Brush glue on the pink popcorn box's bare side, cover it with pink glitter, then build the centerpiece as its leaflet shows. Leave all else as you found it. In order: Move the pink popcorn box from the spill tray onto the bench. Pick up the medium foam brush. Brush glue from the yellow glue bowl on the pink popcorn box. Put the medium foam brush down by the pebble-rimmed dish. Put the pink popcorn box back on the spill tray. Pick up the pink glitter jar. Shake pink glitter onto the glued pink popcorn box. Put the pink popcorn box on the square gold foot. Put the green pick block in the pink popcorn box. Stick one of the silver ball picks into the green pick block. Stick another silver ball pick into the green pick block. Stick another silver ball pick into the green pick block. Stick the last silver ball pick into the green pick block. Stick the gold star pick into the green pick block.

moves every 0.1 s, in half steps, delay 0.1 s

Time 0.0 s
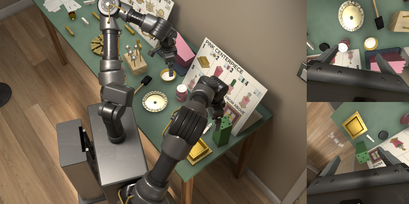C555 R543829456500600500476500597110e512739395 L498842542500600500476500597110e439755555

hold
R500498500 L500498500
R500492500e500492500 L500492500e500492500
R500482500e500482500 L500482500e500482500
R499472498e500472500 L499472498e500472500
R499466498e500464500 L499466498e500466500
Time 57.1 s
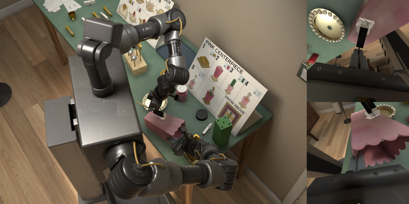C555 R496883462438557555566500575002e542795380 L477862491461592504475494403003e506769541

L556490462
L556488462
L556488462
L553488466
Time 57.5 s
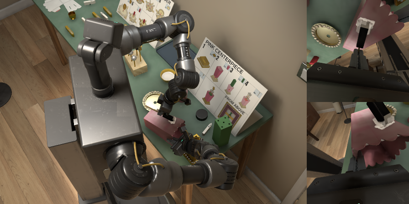C555 R495883462438557554566500575002e542795380 L487860484461592504475493404003e511766535

L544492469
L532490478
L519476488
L502464499e515456494
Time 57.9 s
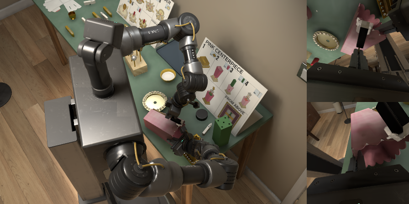C555 R495883462437556554565500576002e542795380 L496856478462592503474493404003e517763528

L465474514e504462509
L431494526e486490525
L410508532e470520538
L408510535
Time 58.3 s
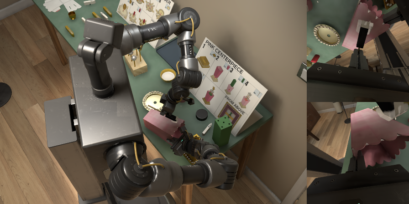C555 R495883462437556554565500576002e542795380 L485854482462592504474493404003e515760533

L408514535e456542541
L410516534e450548542
L408520535e449548538
L408522535
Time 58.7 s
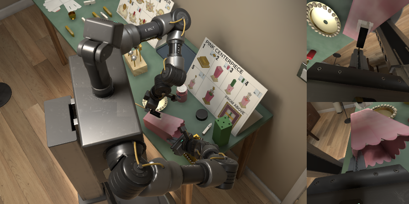C555 R495883462437556554565500576002e542795380 L466857490462592503474493404003e505769541

L410526534
L418528531
L451532518
L487532501
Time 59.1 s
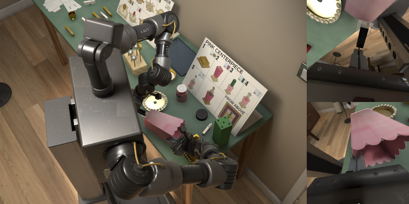C555 R495883462438557554565500576002e542795380 L450863496462592503475493404003e494777547

L511522489
L519506484
L533496474
L543490463
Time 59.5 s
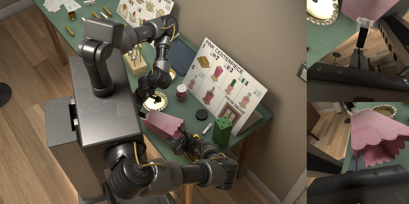C555 R495883462437556554565500576002e542795380 L453866493462592504474493404003e495779546

L549488456
L551488456
L552488457e548482453
L549488456
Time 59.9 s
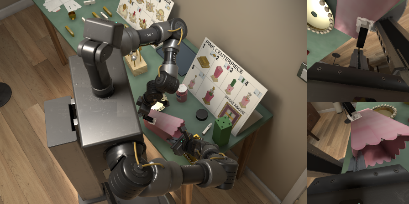C555 R495883462437556554565500576002e542795380 L464863484462592504474493404003e507776535

L549488456e545476452
L549488456e545472452
L550486458
L550488458
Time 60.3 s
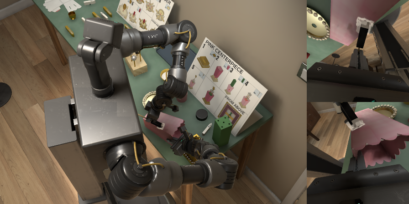C555 R495883462437556554565500576002e542795380 L475861475462592504474493404003e516771525

L550488458
L550488458
L540490465
L529490475
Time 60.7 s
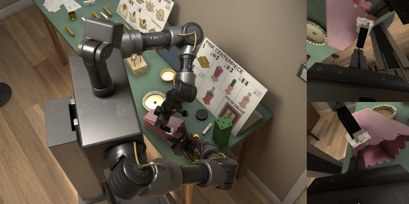C555 R495883462437556554565500576002e542795380 L483858468461592503475493404003e520768519

L516476487
L503464501
L475474529
L454494557
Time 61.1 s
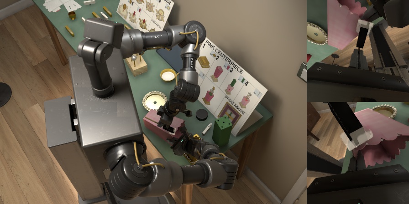C555 R495883462437556554565500576002e542795380 L485853467462592504474493404003e521764519

L441508573
L439512579
L438514577e451508570
L439516574
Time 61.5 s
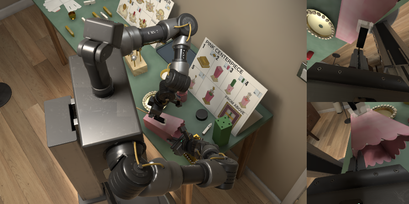C555 R495883462437556554565500576002e542795380 L473855483462592503475493404003e512766534

L441518573e429518576
L442522575e418520579
L439526579e410516575
L445530572
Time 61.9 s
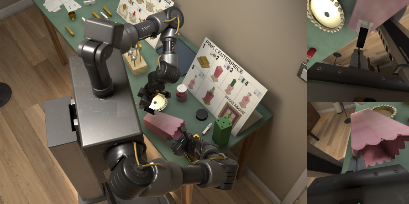C555 R495883462437556554565500576002e542795380 L462859496461592503475493404003e501769546

L469532541
L495532509
L515520490
L522506485
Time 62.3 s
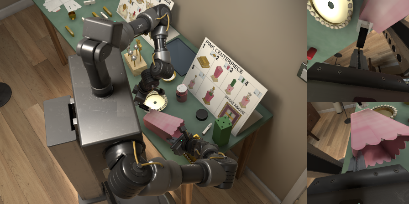C555 R495883462437556554565500576002e542795380 L457866503461592503475493404003e489773553

L534496478
L541492473
L530494479
L513496490
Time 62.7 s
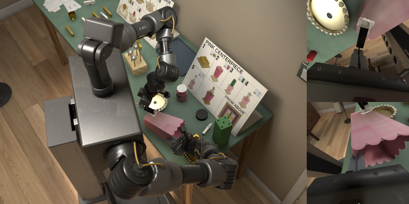C555 R495883462437556554565500576002e542795380 L464865499462592503474493404003e494772550

hold
hold
hold
L522498485
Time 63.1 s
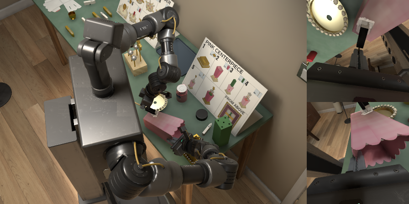C555 R495883462437556554565500576002e542795380 L464864498462592503475493404003e496772549

L540496471
L533496476
hold
hold
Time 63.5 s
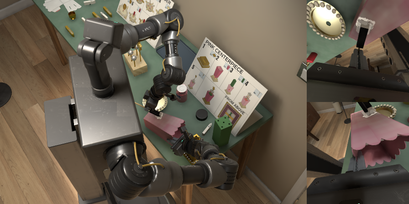C555 R496883461438556554566500575002e542795380 L470864494461592504475493403003e500771545

hold
L521498487
L544494469
L561492458
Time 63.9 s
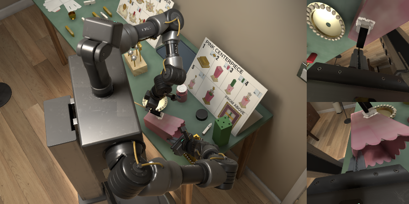C555 R495883462438556554565500576002e542795380 L474863492462592503475493404003e503771542

L559490459
L556488462
L550488465
L550488464e537480459
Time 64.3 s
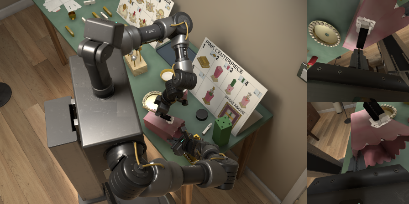C555 R495883462437556554565500576002e542795380 L484861484461592503474493404003e509769536

L552488464e535478460
L544490469e527486465
L534488478e517490478
L518476491e511484489
